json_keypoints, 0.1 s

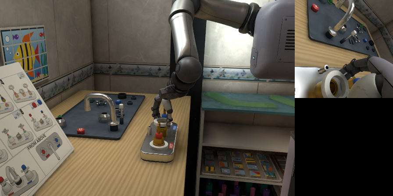R 384 60 79, 0 -1 -100, 68 -73 0, 46, tips 13 10 104, 20 69 105, 5 69 105, -8 36 47. Base. Camera 289 862 396, 17 -94 -29, -98 -18 1
{"arm": {"points": [384.7, 60.8, 198.9, 361.8, 84.2, 78.8, 406.9, 35.4, 79.1], "thumb": [12.9, 10.0, 104.4], "index": [20.2, 69.3, 105.4], "middle": [5.3, 68.8, 105.1], "ring": [-8.3, 35.7, 46.8]}, "base": [0.0, 0.0, 0.000]}

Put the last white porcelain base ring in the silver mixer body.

{"arm": {"points": [385.7, 60.2, 190.5, 368.0, 78.3, 70.5, 402.9, 40.4, 70.6], "thumb": [13.9, 28.2, 101.4], "index": [19.6, 60.7, 105.0], "middle": [5.2, 59.1, 103.8], "ring": [-8.3, 35.7, 46.7]}}
